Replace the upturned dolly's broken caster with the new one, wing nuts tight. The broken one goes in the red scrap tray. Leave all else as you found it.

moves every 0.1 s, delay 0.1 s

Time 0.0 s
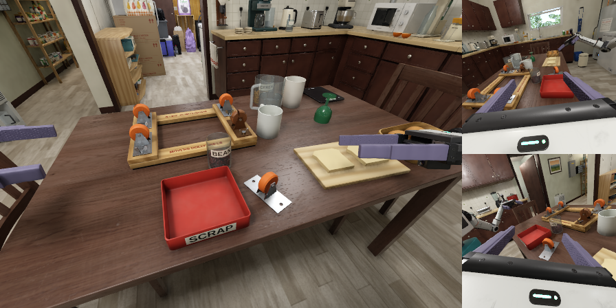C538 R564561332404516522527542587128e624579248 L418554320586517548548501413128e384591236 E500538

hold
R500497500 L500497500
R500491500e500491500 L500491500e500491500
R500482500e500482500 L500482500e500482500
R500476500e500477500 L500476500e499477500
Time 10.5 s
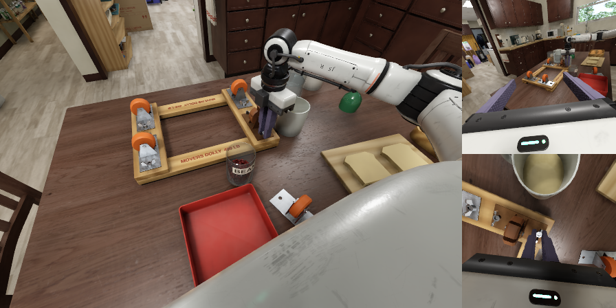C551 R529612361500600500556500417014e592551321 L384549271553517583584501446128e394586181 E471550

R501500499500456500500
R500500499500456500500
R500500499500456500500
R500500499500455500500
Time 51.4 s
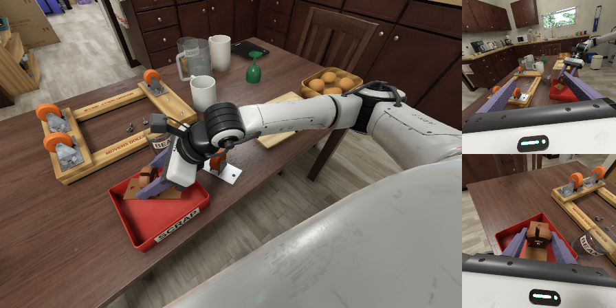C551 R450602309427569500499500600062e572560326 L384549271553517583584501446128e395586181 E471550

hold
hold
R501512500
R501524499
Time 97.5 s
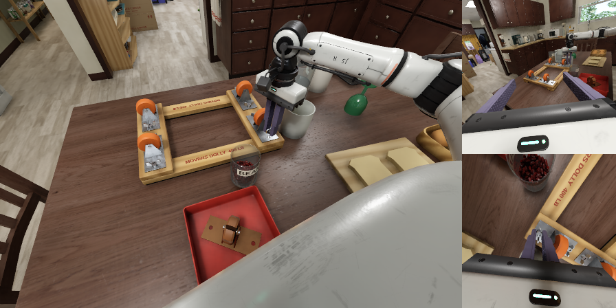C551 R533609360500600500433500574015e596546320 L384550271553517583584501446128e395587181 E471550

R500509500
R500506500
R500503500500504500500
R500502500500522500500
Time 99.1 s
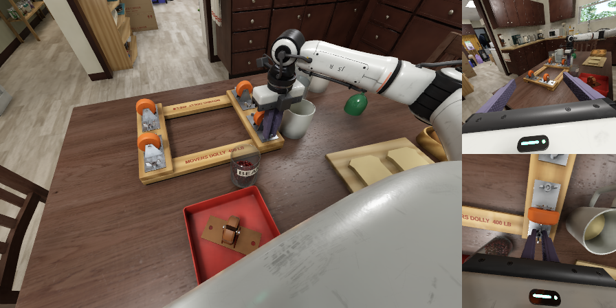C551 R533612360500600500594500534015e596549320 L384550271553517583584501446128e395587181 E471550

hold
R500499500
hold
hold
hold
R500500500
hold
hold
hold
R500500500500500500531
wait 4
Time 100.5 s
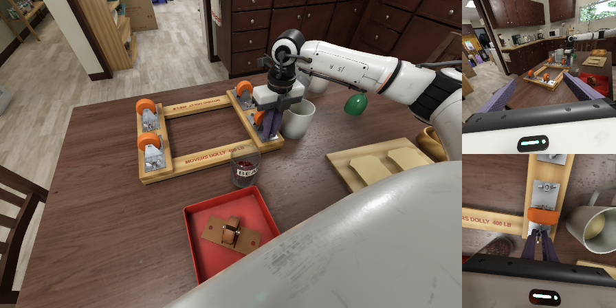C551 R533612360500600500594500533025e596549320 L384550271553517583584501446128e395587181 E471550

hold
hold
R498497500
R495494500
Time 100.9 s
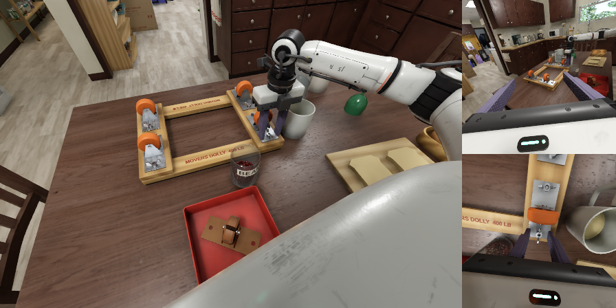C551 R533612360500600500594500533046e596549320 L384550271553517583584501446128e395587181 E471550

R494493492
R496496478
R495498477
R492499485
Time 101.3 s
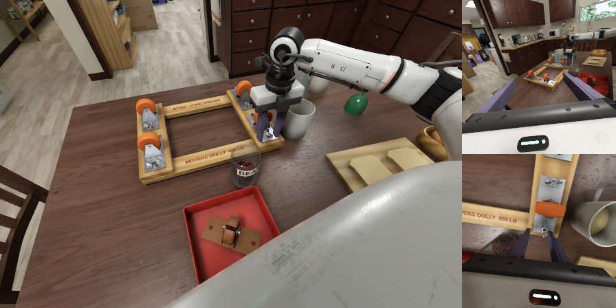C551 R530610354500600501594500533046e597549319 L384550271553517583584501446128e395587181 E471550

R488500494
R484501497
R482501503
R483500509
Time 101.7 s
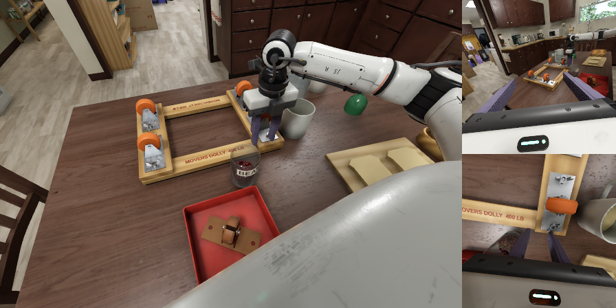C551 R525610352500600500594500533046e594549321 L384550271553517583584501446128e395587181 E471550

R489500518
R497500527
R503500526
R509500516
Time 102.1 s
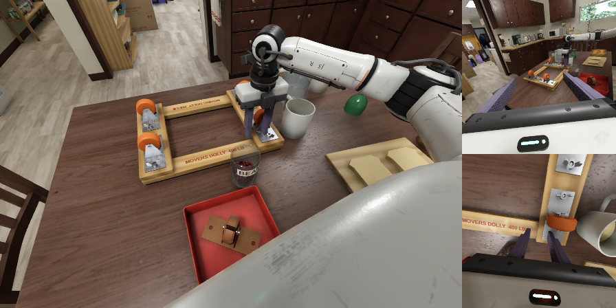C551 R522610362500600500594500533046e587550324 L384550271553517583584501446128e395587181 E471550

R513500507
R516500503
R517500497
R517501491
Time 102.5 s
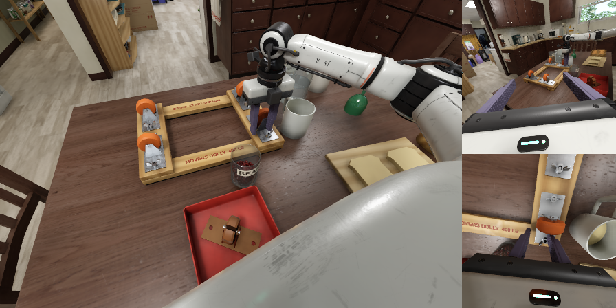C551 R528610363500600500594500533046e591549322 L384550271553517583584501446128e395587181 E471550

R512501482
R505501472
R497500474
R491500485
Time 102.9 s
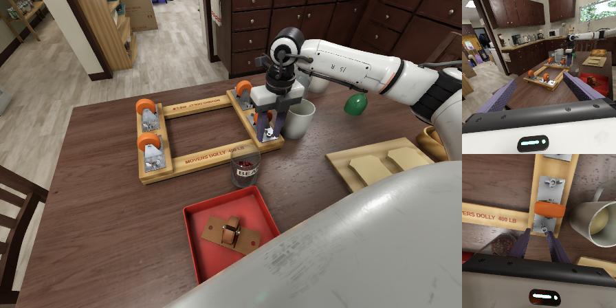C551 R530610354500600501594500533046e597549319 L384550271553517583584501446128e395587181 E471550

R487500494
R484500497
R482500502
R483500509
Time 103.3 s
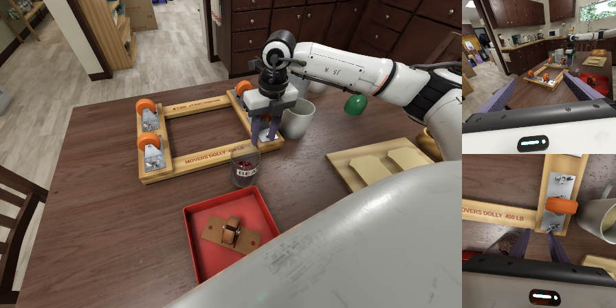C551 R526610352500600500594499533046e594550321 L384550271553517583584501446128e395587181 E471550

R489500519
R496500527
R503500526
R509500515
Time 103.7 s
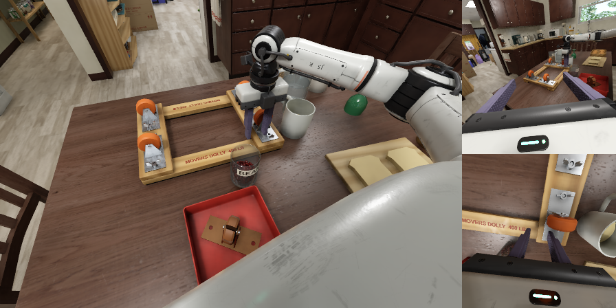C551 R522610362500600499594500533046e587550324 L384550271553517583584501446128e395587181 E471550

R513500506
R516500504
R518500499
R517501491
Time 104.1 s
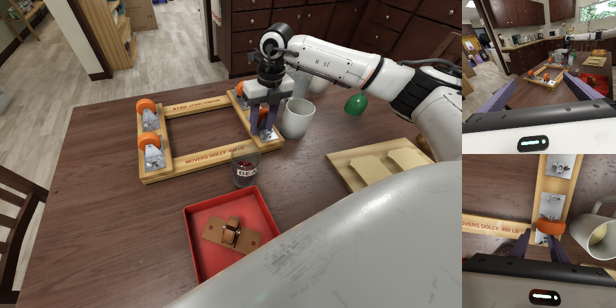C551 R528610363500600500594500533046e591550322 L384550271553517583584501446128e395587181 E471550

R511501481
R504501472
R497500474
R491499485
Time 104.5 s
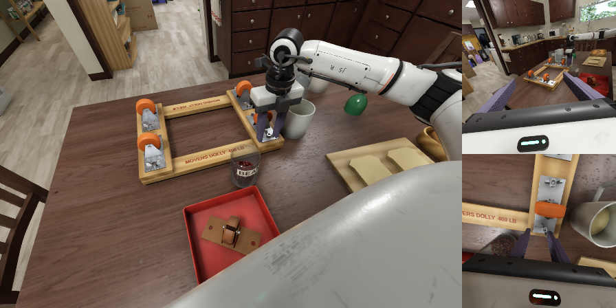C551 R531611355500600501594500533046e596549319 L384550271553517583584501446128e395587181 E471550

R487500494
R484500497
R483500502
R483500509
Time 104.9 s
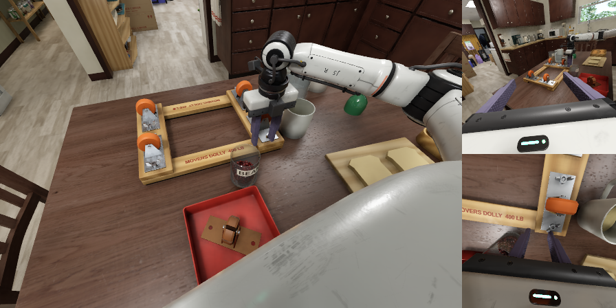C551 R526610352500600500594499533046e594550321 L384550271553517583584501446128e395587181 E471550

R488500519
R496500527
R503500526
R509500516
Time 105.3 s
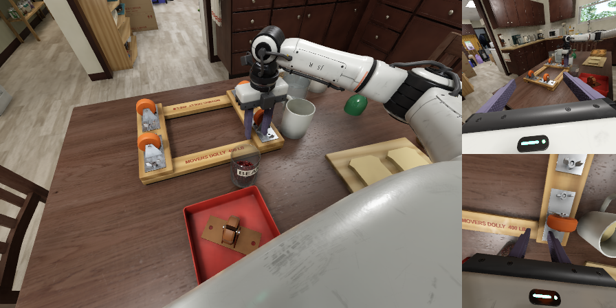C551 R522611361500600500594500533046e587551324 L384550271553517583584501446128e395587181 E471550

R513500507
R517500503
R518500498
R517501491
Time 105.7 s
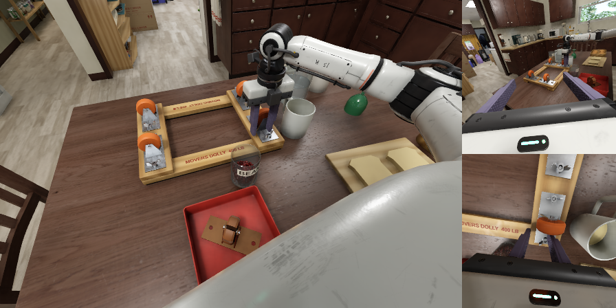C551 R527610363499600500594500533045e589550323 L384550271553517583584501446128e395587181 E471550

R511501481e515495493
R504501472
R497500474
R492500484
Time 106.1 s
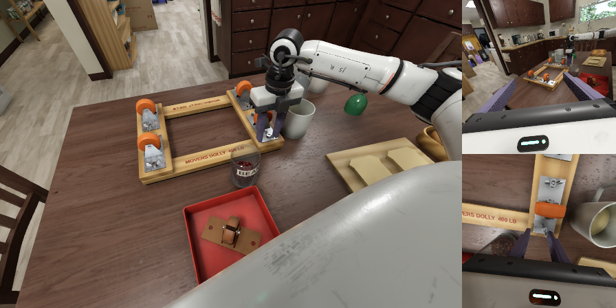C551 R530611355500600501594500533046e596549320 L384550271553517583584501446128e395587181 E471550

R488500494
R484500497
R482500502
R483500509
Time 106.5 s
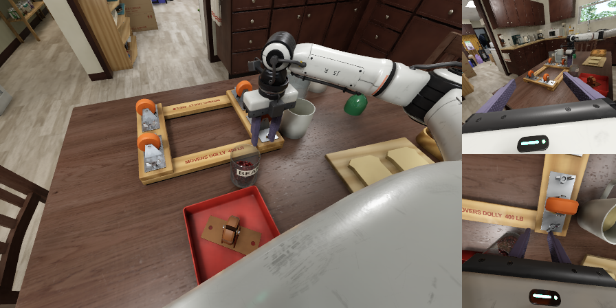C551 R525611353500600500594499533046e592550321 L384550271553517583584501446128e395587181 E471550

R487495511
R491487509
R504487508500495500500
R521494507500488500484
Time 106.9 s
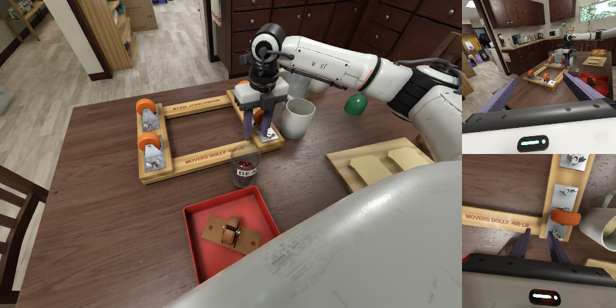C551 R522607356500600500593500536046e589549324 L384550271553517583584501446128e395587181 E471550

R530500508500483500500
R528501509500481500500
R518501507500481500500
R508502503500482500500
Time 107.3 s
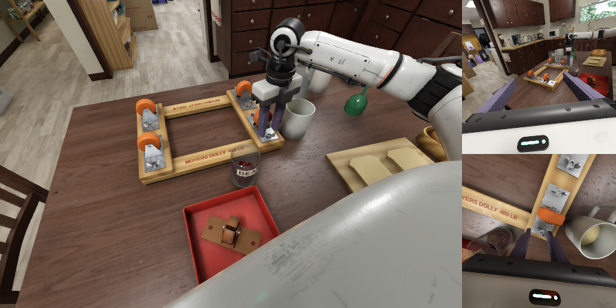C551 R533607360500600500581500559030e596548320 L384550271553517583584501446128e395587181 E471550

R501503501500486500500
R500502500500492500500
hold
R500500500
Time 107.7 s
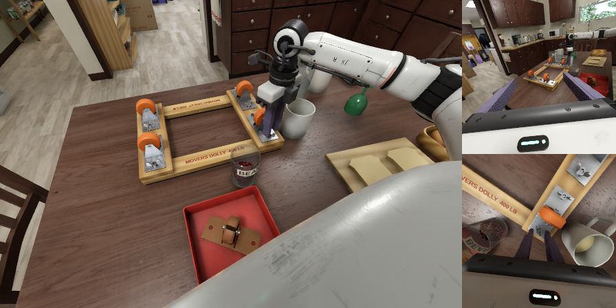C551 R533608360500600500572500570030e596548320 L384550271553517583584501446128e395587181 E471550

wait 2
R500501500500499500500
R500505500500493500500
R500510500500486500500
R499513500500483500500
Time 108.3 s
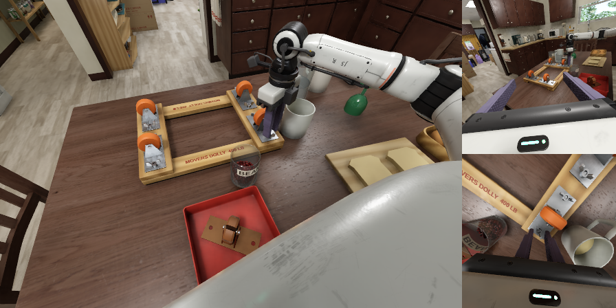C551 R533609360500600500566500575030e596548320 L384550271553517583584501446128e395587181 E471550

R499512500500484499500
R500507501500490500500
R500502501
hold
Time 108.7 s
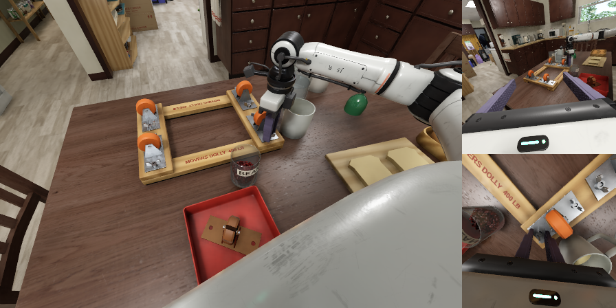C551 R533613360500600500551500586030e596549320 L384550271553517583584501446128e395587181 E471550

R500500500500500500470
hold
hold
hold
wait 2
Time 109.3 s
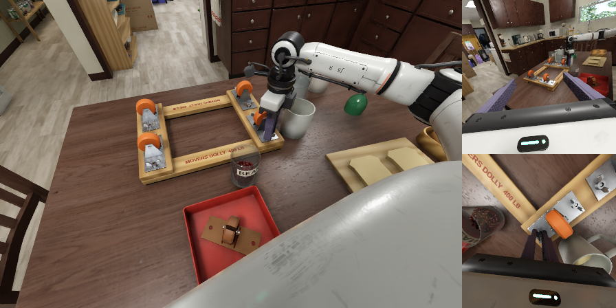C551 R533613360500600500551500586014e596549320 L384550271553517583584501446128e395587181 E471550

hold
hold
R500499500501520499500
R499499499501540499500
R499499499500547500500
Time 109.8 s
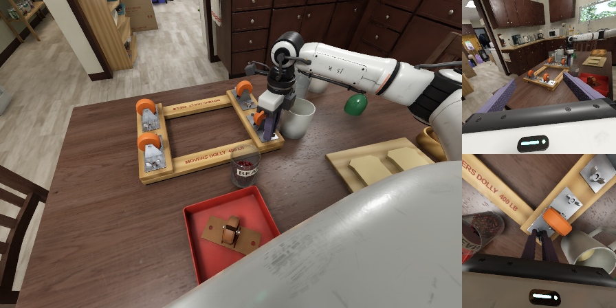C551 R533613360501600500567499574014e596549320 L384550271553517583584501446128e395587181 E471550

R499499499500547501500
R499499499500547500500e501498500
R499499499500547500500
R499499499500547500500
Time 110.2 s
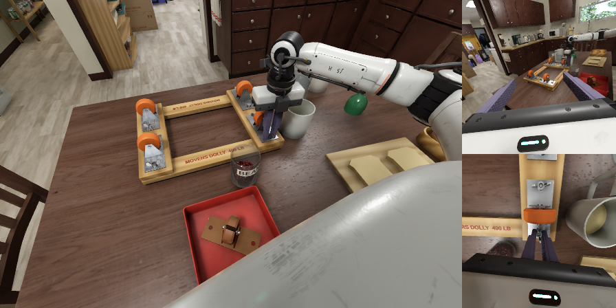C551 R533613360500600500600500504014e596549320 L384550271553517583584501446128e395586181 E471550

R500499499500547500500
R500499499500547500500
R500499499500547500500
R500499499500547500500
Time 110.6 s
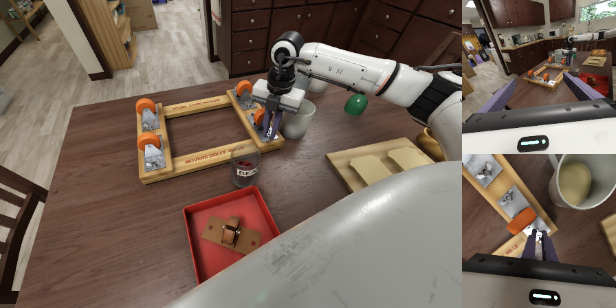C551 R533613360500600500584500445014e596550319 L384550271553517583584501446128e395586181 E471550

R500499499500544500500
R500499499500533500500
R500499499500521500500
R500499499500515500500
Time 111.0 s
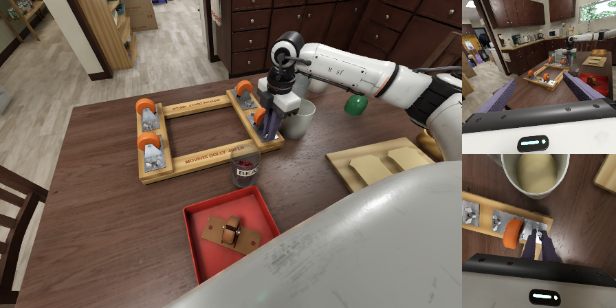C551 R533613360500600501540501408014e596551319 L384550271553517583584501446128e395586180 E471550

R500499499499513500500
R500499499499510500500
R500499499500507500500
R500499499500505500500
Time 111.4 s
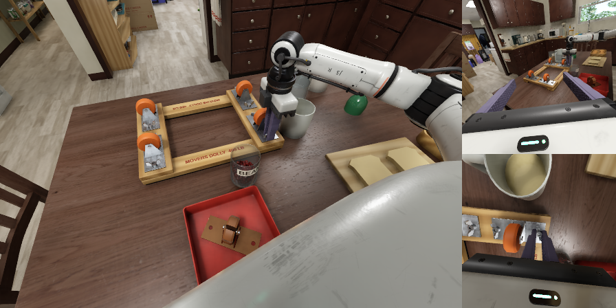C551 R533613360500600501526501403014e596552319 L384550271553517583584501446128e395586180 E471550

R500499499499505500500
R500499499499505500500
R500499499500505500500
R500500500500499500500
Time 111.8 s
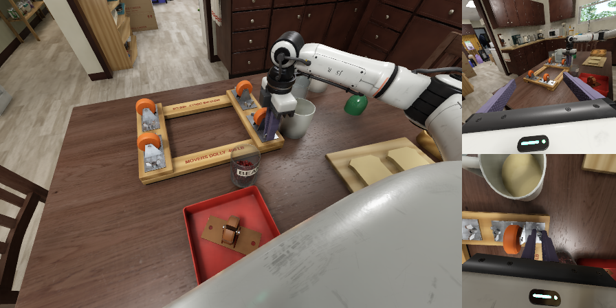C551 R533613360500600501521501402014e596552319 L384550271553517583584501446128e395586180 E471550

hold
hold
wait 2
R500500500500500500516
hold
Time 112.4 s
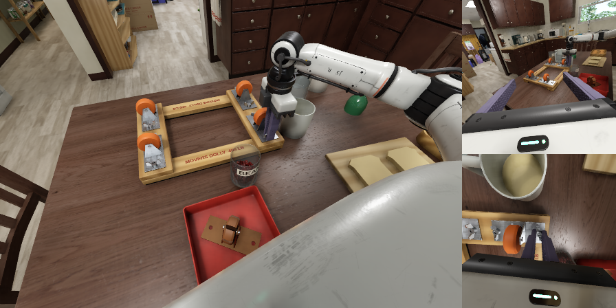C551 R533613360500600500523500403014e596552319 L384550271553517583584501446128e395586181 E471550

hold
hold
hold
hold
R500489500
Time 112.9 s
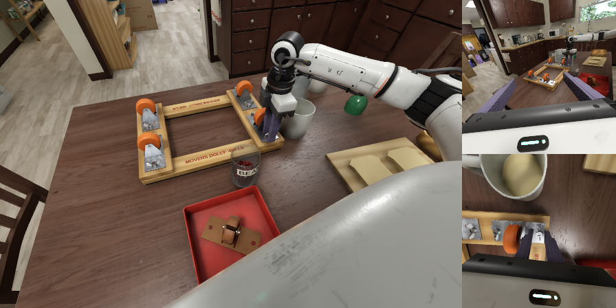C551 R533613360500600500523500403030e596552319 L384550271553517583584501446128e395586181 E471550

R500477500501499500500
R498467501505492501500
R497461503510483502500
R496459504514476501500
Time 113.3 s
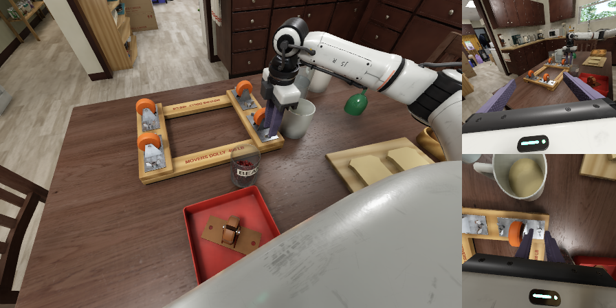C551 R532602361499600506531506405030e598548319 L384550271553517583584501446128e395586181 E471550

R495461505517472500534
R495465505519470498500
R495467505519470496500
R495468505520471494500
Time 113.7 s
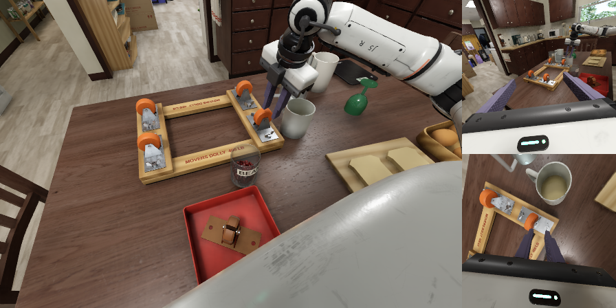C551 R530588362493596527563525427030e602544317 L384550271553517583584501446128e395586181 E471550

R496470504520472493500
R496469504521473491500
R496468504521475489500
R495467504521476488500
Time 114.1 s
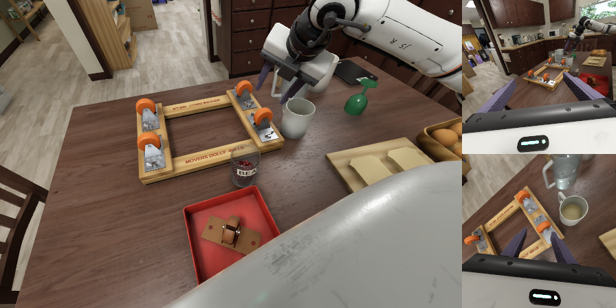C551 R528574364486585551589533469064e607540313 L384550271553517583584501446128e395586181 E471550

R495467504521478487500
R496468503519481487500
R496469503517484488500
R497470502514488490500
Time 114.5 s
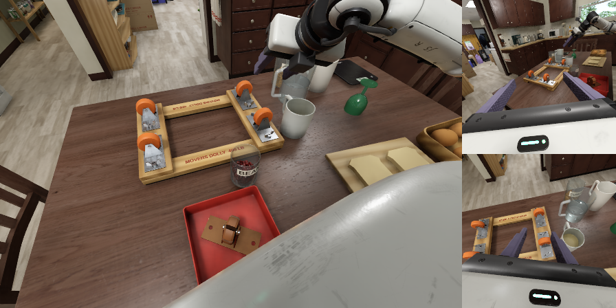C551 R527560366481569570598517509064e610538311 L384550271553517583584501446128e395586181 E471550

R498473502511491492500
R498479501508494494500
R498486501505497496500
R499493500
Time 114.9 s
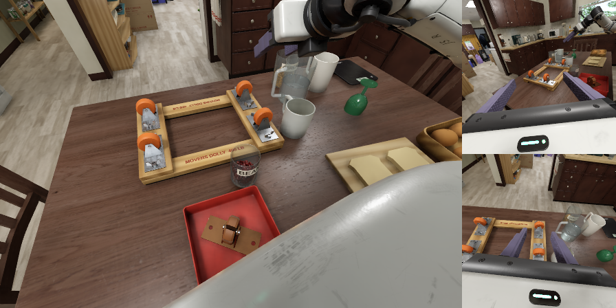C551 R525548366479559578597502525064e610537311 L384550271553517583584501446128e395586181 E471550

R499498500500499500500
R500500500
hold
hold
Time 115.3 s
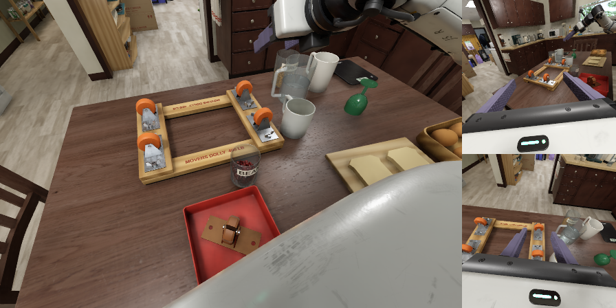C551 R525546366478558579596500527064e609536311 L384550271553517583584501446128e395586181 E471550

hold
hold
hold
hold
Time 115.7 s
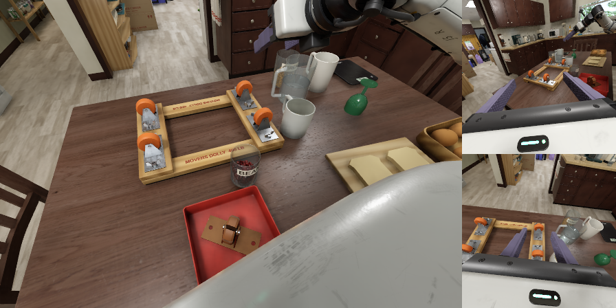C551 R525546366478558579596500527064e609536311 L384550271553517583584501446128e395586181 E471550

hold
hold
hold
hold
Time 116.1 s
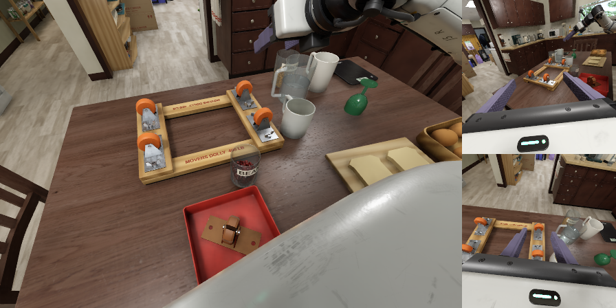C551 R525546366478558579596500527064e609536311 L384550271553517583584501446128e395586181 E471550

done
